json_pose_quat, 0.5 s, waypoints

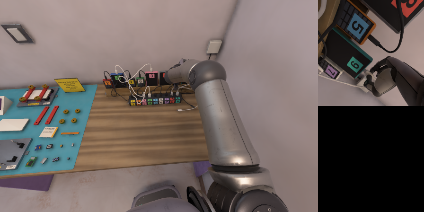R 678 -363 1029, 6 -97 -22, 100 6 2, 0, tips 15 32 90, 16 44 91, 6 38 52, -9 37 47. Base. Head -15 53. Camera 121 -20 1485, 58 -15 -80, -26 -97 0
{"arm": {"position": [0.678, -0.363, 1.029], "rotation": [0.461, 0.539, 0.564, -0.423], "gripper": 0.000, "thumb": [0.015, 0.032, 0.090], "index": [0.016, 0.044, 0.091], "middle": [0.006, 0.038, 0.052], "ring": [-0.009, 0.037, 0.047]}, "base": [0.000, 0.000, 0.000], "head": [-0.259, 0.929]}

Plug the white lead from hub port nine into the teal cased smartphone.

{"arm": {"position": [0.678, -0.362, 1.023], "rotation": [0.465, 0.538, 0.560, -0.424], "thumb": [0.020, 0.057, 0.068], "index": [0.022, 0.021, 0.070]}}
